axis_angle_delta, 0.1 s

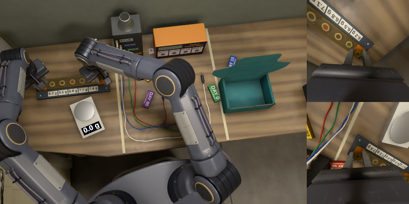R 562 49 886, 0 0 -100, -40 92 0, 27. L 609 275 887, 0 0 -100, -39 92 0, 27. Base. Camera 109 -14 1965, 26 -9 -96, -32 -95 0

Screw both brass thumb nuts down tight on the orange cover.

right position: 0.2 0.0 0.0; rotation: 0.00 0.00 -1.00 26.5; gripper: 2.0
left position: 0.0 0.0 0.0; rotation: 0.00 0.00 -1.00 26.0; gripper: 2.1
base: 0.0 0.0 0.0
